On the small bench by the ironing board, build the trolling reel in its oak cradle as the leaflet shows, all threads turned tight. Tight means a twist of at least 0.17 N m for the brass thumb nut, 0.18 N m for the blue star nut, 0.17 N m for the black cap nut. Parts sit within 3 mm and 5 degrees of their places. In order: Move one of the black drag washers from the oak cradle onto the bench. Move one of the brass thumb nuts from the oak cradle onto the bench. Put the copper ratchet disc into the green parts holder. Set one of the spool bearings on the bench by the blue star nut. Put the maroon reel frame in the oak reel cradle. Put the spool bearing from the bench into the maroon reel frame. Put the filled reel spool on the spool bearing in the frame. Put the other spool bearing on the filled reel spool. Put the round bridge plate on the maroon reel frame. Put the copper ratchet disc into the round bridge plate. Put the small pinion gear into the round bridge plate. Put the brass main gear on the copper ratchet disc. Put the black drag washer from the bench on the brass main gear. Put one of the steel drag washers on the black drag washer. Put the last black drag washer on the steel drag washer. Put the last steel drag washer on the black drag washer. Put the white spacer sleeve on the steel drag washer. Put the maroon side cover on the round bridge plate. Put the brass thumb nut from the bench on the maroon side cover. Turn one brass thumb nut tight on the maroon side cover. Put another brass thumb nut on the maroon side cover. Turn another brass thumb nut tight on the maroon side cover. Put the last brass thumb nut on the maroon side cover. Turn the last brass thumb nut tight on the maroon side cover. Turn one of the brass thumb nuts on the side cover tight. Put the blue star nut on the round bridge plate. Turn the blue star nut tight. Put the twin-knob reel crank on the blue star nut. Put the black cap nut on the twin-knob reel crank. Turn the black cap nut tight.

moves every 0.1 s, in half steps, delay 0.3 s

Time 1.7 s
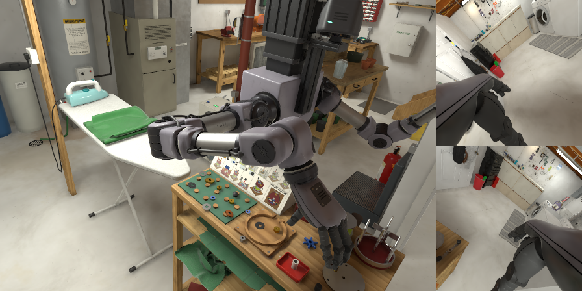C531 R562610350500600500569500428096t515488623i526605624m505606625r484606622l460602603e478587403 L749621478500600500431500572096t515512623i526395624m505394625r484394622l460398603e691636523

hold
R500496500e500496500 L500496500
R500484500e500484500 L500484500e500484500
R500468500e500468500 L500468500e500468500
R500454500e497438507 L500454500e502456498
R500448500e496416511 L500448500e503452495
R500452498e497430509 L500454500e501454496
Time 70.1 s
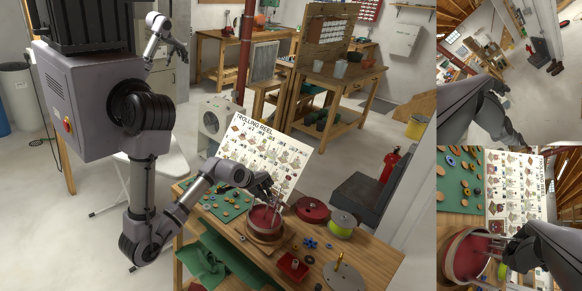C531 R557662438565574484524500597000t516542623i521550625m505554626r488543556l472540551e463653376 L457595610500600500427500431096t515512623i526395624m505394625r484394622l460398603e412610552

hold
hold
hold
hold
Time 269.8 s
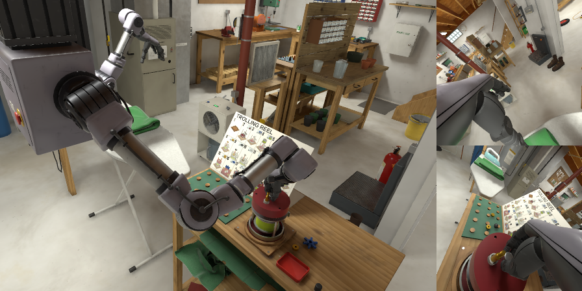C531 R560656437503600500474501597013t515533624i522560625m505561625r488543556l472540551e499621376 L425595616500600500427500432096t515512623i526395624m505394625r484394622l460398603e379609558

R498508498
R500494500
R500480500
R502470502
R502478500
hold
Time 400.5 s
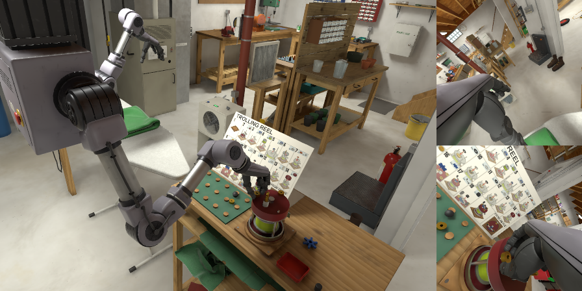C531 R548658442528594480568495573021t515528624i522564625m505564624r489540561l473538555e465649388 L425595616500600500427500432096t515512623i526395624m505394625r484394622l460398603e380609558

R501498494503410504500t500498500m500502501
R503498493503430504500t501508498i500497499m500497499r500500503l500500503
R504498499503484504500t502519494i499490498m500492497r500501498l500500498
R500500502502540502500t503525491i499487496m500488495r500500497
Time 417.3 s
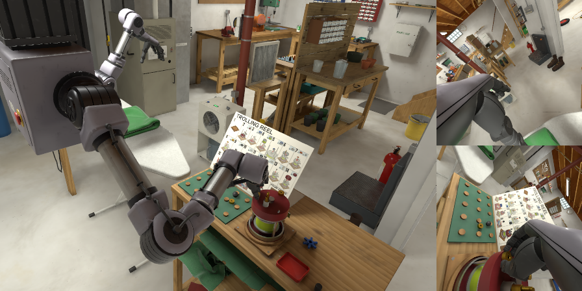C531 R548659441532595503504496600016t515532623i522563625m505563625r489540562l473538556e485618352 L425595616500600500427500432096t515512623i526395624m505394625r484394622l460398603e380609558

R505498507498622500500t501509498i500496499m500496499r500501497l500501498
R505498505498620500500t501508498m500497499l500501498
R505500505496622499500i500497499m500498499r500501498l500501498
R507500505496622499500t501507498i500497499m500498499r500501499
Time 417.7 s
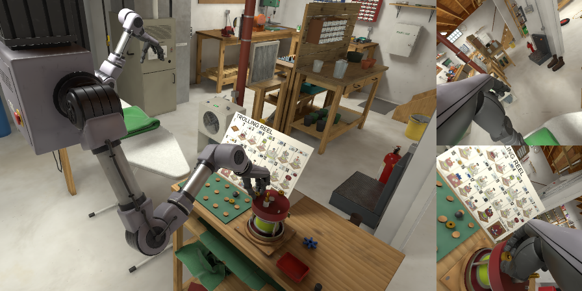C531 R548659442526595481572494569016t515531624i522563625m505562624r488541558l473538554e468645377 L425595616500600500427500432096t515512623i526395624m505394625r484394622l460398603e379610558

R507498503496608501500t500503500i500499500m500499500l500500501
R506498501496586501500t500499500i500500501m500499500r500499501
R502498500498530498500i500501500m500501500r500499501
R496500501498470498500t501499500
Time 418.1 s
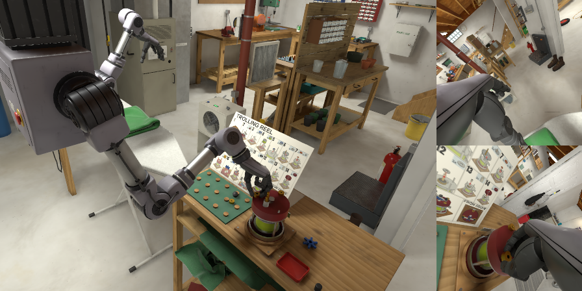C531 R548659442502595468599495491017t515531624i522563625m505562624r488542556l473539552e463650415 L425595616500600500427500432096t515512623i526395624m505394625r484394622l460398603e380610558

R494502499498422500500i500502500m500502500
R493500497500394500500t500499500i500502500
R493500495500380500500m500501500
R495500495500378500500
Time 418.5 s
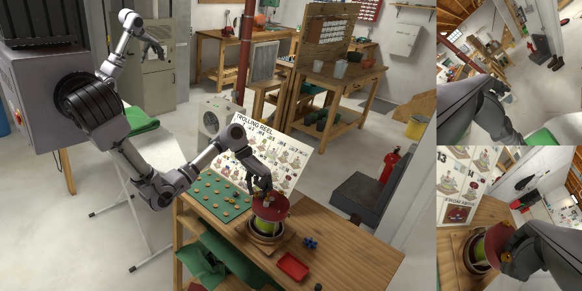C531 R548659442499594467598495483020t515529624i522565625m505564625r488541557l473539553e466648422 L425595616500600500427500432096t515512623i526395624m505394625r484394622l460398603e380609558

R495498495502380500500t500499500m500501500r500499503l500499502
R495498495502382500500m500501500r500499504l500499503
R495500495502390502500
R497500494503396504500m500501500r500500504l500500503
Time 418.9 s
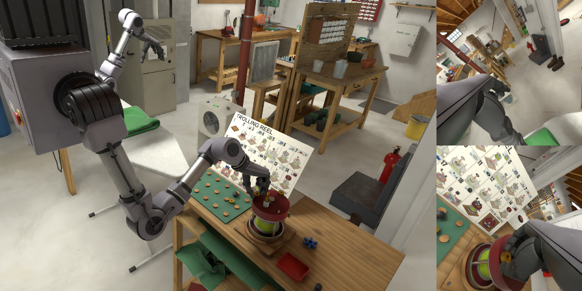C531 R549659442525594477577495563022t515528624i522566625m505565625r488541557l473539553e463651395 L425595616500600500427500432096t515512623i526395624m505394625r484394622l460398603e380609558

R497500492503404504500t500502500i500498500m500498500r500500506l500500504
R501498494503416504500i500499500m500499500r500500505l500500503
R503498495503442504500t501509498i500496499m500497499r500500501l500500501
R502498500502496502500t500499500i500499500m500499500r500500501
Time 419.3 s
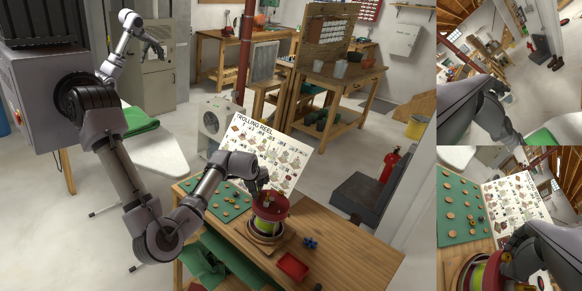C531 R548659442534594500510497599023t515528624i522566625m505566625r489540562l473538557e479628357 L425595616500600500427500432096t515512623i526395624m505394625r484394622l460398603e380609558

R501500504502548502500t500504499i500499500m500499500
R497500509502582502500t500509498i500496499m500496499r500500498l500500498
R501500508502596500500t502517495i499493498m500493497
R501498508500606498500t502515496r500500497l500500497
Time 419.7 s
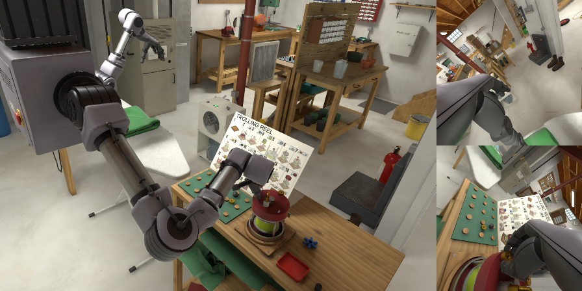C531 R548659441532594508488496599019t515530624i522564625m505564625r489540565l473538559e487615351 L425595616500600500427500432096t515512623i526395624m505394625r484394622l460398603e380609558

R505498507500614498500t503513496m500495498r500500497
R505498507500620500500t502512497r500500497l500500498
R505498505498622500500t502511497i500495499m500497499l500500498
R505498505496622501500t501510497i500496499r500500497l500500498
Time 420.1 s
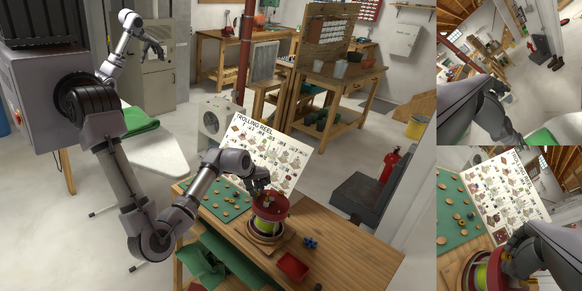C531 R548659442530595487554495584016t514532624i522563625m505563624r489540563l473538556e473637366 L425595616500600500427500432096t515512623i526395624m505394625r484394622l460398603e379610558

R507498505496622501500t501509498m500498500
R507498503496610499500t501504499i500498499m500499499r500500499
R504498501496590499500t500499500i500500499m500499500r500500502l500500501
R502498500498556498500i500501500m500500499
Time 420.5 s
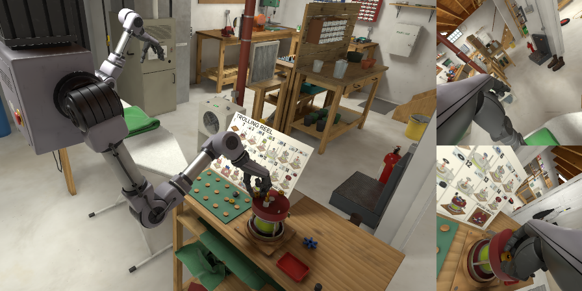C531 R548659442508595470599496514016t515531624i522563625m505563624r489540559l473538554e462651407 L425595616500600500427500432096t515512623i526395624m505394625r484394622l460398603e379610558

R502498500498526500500t500499500m500501500
R500500500498506500500t500499500i500501501
Ri500501500m500501500
hold
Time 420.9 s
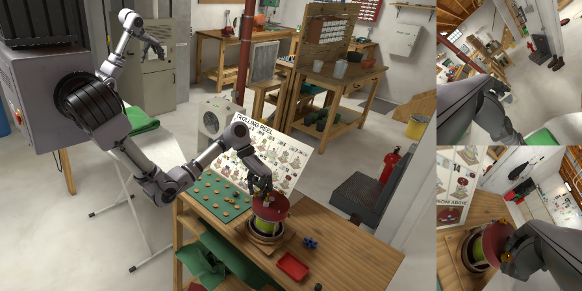C531 R549659442492595469592495461019t514530624i522564625m505563624r489540561l473538555e468646425 L425595616500600500427500432096t515512623i526395624m505394625r484394622l460398603e380610558

R498500500500480500500
R498500500500450500500t500499500
R496502499500418500500m500501500r500500502l500500502
R493502497500394500500t501499500
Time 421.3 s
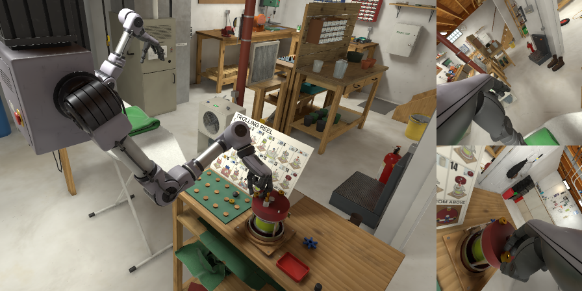C531 R549659442492594468592495461021t514529624i522565625m505564624r489540561l473538555e468646426 L425595616500600500427500432096t515512623i526395624m505394625r484394622l460398603e380609558

R493500495500382500500
R495498493502378500500t501499500r500500502l500500502
R495498495502380500500t500499500i500501500m500501501
R493500495502380500500r500500502
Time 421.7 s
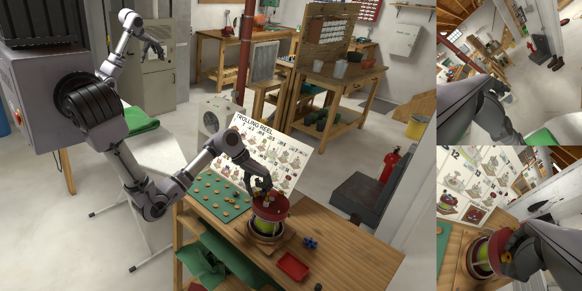C531 R548659442512594469597495522022t515528624i522565625m505565624r489540563l473538557e462651413 L425595616500600500427500432096t515512623i526395624m505394625r484394622l460398603e380609558

R495500495502388502500l500500501
R497500492503396504500r500500502l500500501
R499500494503404504500t500502500m500498500l500500501
R501500494503412504500t500504500i500497500m500497500
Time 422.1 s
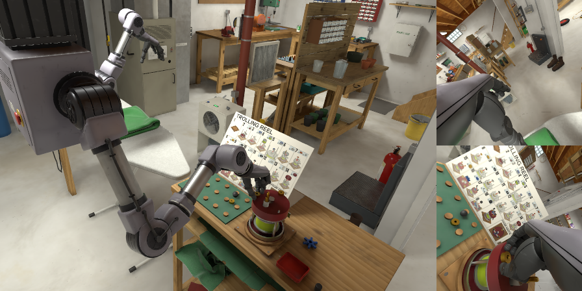C531 R548659442532594487547496588024t515527624i522566625m505566625r489540564l473538558e469643374 L425595616500600500427500432096t515512623i526395624m505394625r484394622l460398603e380609558

R503498495503436504500t500503500m500497500
R502498500503492504500t500499500i500499500m500500501
R500500502502546502500t500505499m500498499r500500499
R497502507502580500500t501511497i500498499m500496498r500500497l500500498
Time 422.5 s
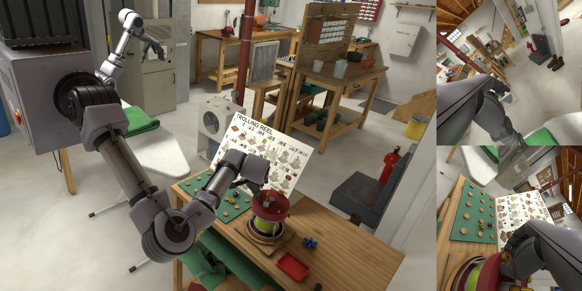C531 R548659441532594509484496599020t515529624i522565625m505564625r489540566l473538559e485617352 L425595616500600500427500432096t515512623i526395624m505394625r484394622l460398603e380609558

R499500508502594500500t502516495i500494498m500492496
R501498508502606500500t502514496r500500497l500500497
R505498507500614498500m500493498r500500497
R505498507498620498500l500500498
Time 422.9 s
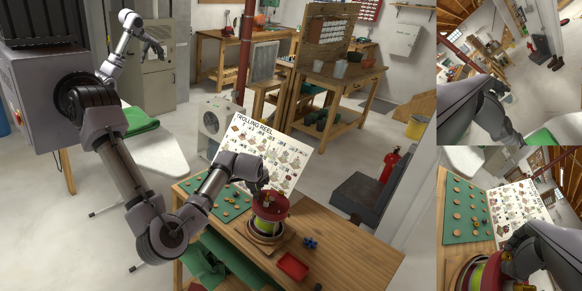C531 R548659442533594499516495599017t514531624i522564624m505563625r489540564l473538558e482622353 L425595616500600500427500432096t515512623i526395624m505394625r484394622l460398603e379609558

R505498507498624500500t501512496m500494498r500500497l500500498
R507498505498622500500t501510497i500496499m500496498r500500497l500500498
R507498505496622501500t501509497l500500498
R507498503496612499500t500505499i500499500m500498499r500501500l500500499
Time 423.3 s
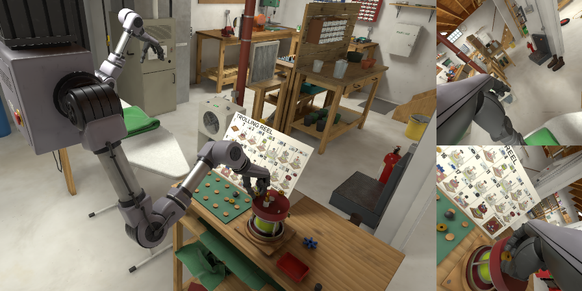C531 R548659442522595477583495556016t515532624i522564624m505562625r489540561l473538556e465649387 L425595616500600500427500432096t515512623i526395624m505394625r484394622l460398603e379610558

R506498501496590499500t500501500i500501500m500500501r500500502l500500501
R502498500498542498500t501500500
R500498500498482498500t501500500i500501500m500501500
R496500499498430500500t500500499i500501500m500501499
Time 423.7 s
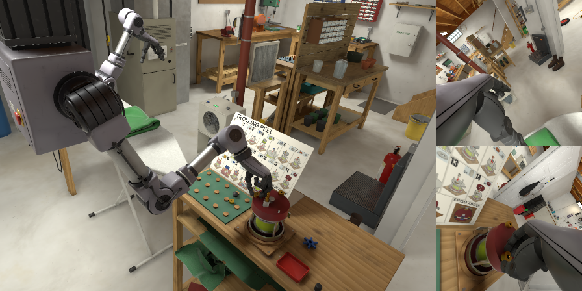C531 R548659442497595468598495478017t515531624i522564624m505562625r488541559l473538554e465649419 L425595616500600500427500432096t515512623i526395624m505394625r484394622l460398603e380610558

R494500499498398500500i500501500
R493500495500382500500
R495500495502380500500i500499500
R497498494502378500500i500498500
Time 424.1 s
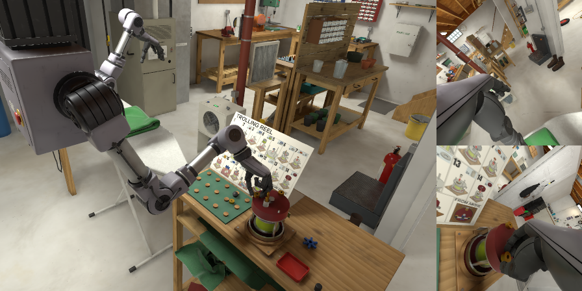C531 R549659442504594467600495499020t516529624i522565624m505564625r489540561l473538555e464649419 L425595616500600500427500432096t515512623i526395624m505394625r484394622l460398603e380609558

R495498495502380500500t500501500
R493498495502388502500t500502500
R495498495503396504500i500499500
R497500494503402504500t500498501i500503501r500500506l500500505
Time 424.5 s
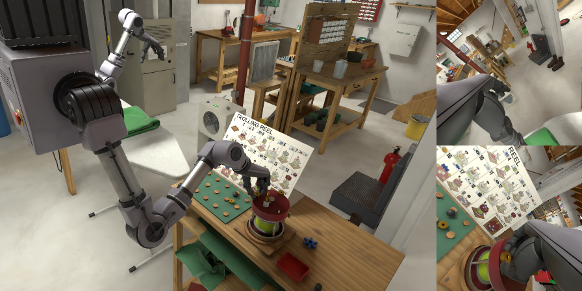C531 R549659442528594481566495575020t515529623i522564624m505564625r489540561l473538555e465648386 L425595616500600500427500432096t515512623i526395624m505394625r484394622l460398603e380609558

R501500494503412504500t501503500i500501501m500499500r500500505l500500504
R503498495505432503500t501513497i500496499m500494498r500500502l500500502
R502498500502484502500t502523493i499489497m500489496r500500497l500500497
R500498502502540502500t502521493l500500497
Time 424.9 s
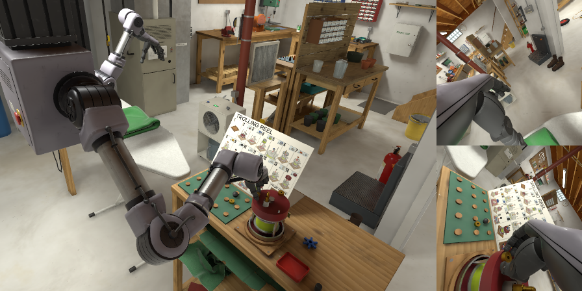C531 R548659441533594504498497600021t515529624i522565625m505564625r489540563l473538557e482622354 L425595616500600500427500432096t515512623i526395624m505394625r484394622l460398603e380609558

R497500507502578502500t501516494r500500497
R499498508502594500500t501514495i499493498m500491497r500500497l500500498
R501498508500604498500t501511497i500494499m500493498l500500498
R505498507500614498500t501510497i500495499r500501497l500500498
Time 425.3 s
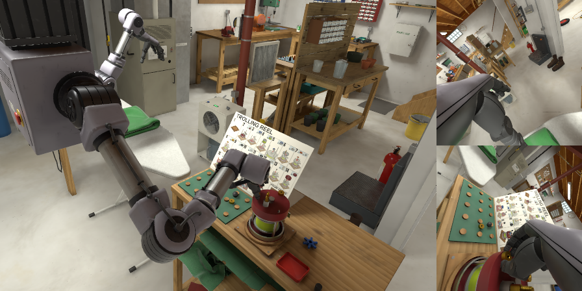C531 R548659441532594505499496600015t515533624i522563625m505563625r489540562l473538556e486616352 L425595616500600500427500432096t515512623i526395624m505394625r484394622l460398603e380609558

R505498507500620500500t501509498i500496499m500494498r500501497l500501498
R507500505498620500500t501508498i500497499m500496498l500501498
R507500505496624501500t501507498i500498499r500501498
R505500505496624501500t501506499i500499500m500499500l500501499
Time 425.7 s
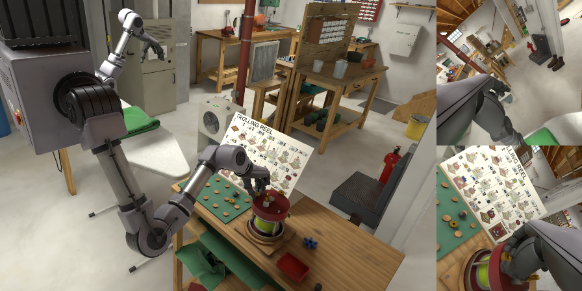C531 R548659442527595483567494574016t515531624i522563625m505562625r488541559l473538554e469643374 L425595616500600500427500432096t515512623i526395624m505394625r484394622l460398603e379610558

R505498503496612499500t502503499
R505498503496592499500t502500500i500499500m500500501r500499501l500500501
Rt501499500i500499500
R498500500498494500500i500501500m500500499
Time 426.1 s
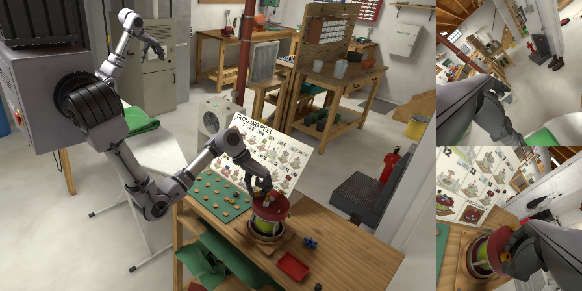C531 R549659442503595469600496496017t513531624i522564625m505561625r488542556l473539552e463650413 L425595616500600500427500432096t515512623i526395624m505394625r484394622l460398603e380610558

R494502499500444500500t501499500m500501499
R494502499500412500500i500502500
R493500497500400500500m500502500
R493500497500394500500t500499500
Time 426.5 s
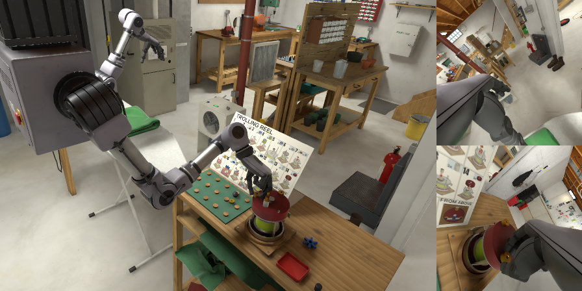C531 R549659442497595467597495477019t514529624i522565625m505563625r488541557l473539553e466647423 L425595616500600500427500432096t515512623i526395624m505394625r484394622l460398603e380610558

R495500497500400500500t500501500r500499509l500499507
R495500497502418500500t500506499i500497499m500498499r500499508l500499506
Rt501512497i500494498m500494498r500500504l500500503
R500500500502510502500t502518494i499491497m500491497r500501497l500500498
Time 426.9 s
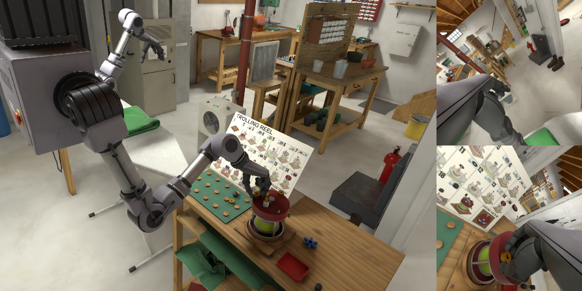C531 R548659442519594472589495546022t515528624i522566625m505564625r488541558l473539553e462651403 L425595616500600500427500432096t515512623i526395624m505394625r484394622l460398603e380609558

R503500506502558502500t501515495r500500497
R505500505500588500500m500494498r500500497l500500498
R505498505500602500500t503514496r500500497l500500498
R507498505498606500500t504513496i499493499m500496499l500500498
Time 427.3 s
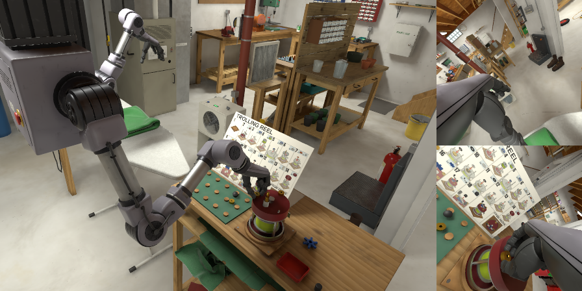C531 R548659442523594476581495559015t514532623i522564624m505562624r489540562l473538557e464649388 L425595616500600500427500432096t515512623i526395624m505394625r484394622l460398603e380609558

R507498503498598500500t502507498i500497499m500498499r500500499l500500499
R504498501498582498500t500501500i500501500m500499500r500500502l500500501
R504498497498556498500t501500500m500500499
R502498500498528500500t501500500i500501500
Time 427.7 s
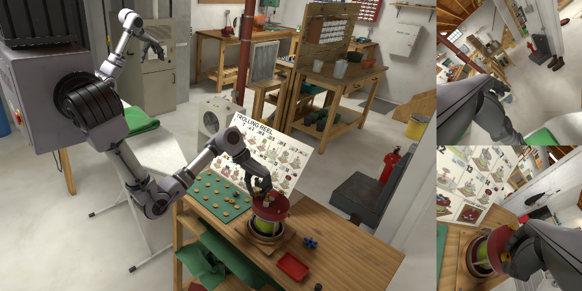C531 R548659442502595468600496492015t513532624i522563624m505562624r489540559l473538555e463650415 L425595616500600500427500432096t515512623i526395624m505394625r484394622l460398603e380610558

Rt501500500i500501500m500501500
Rm500501500
hold
Rt501501499
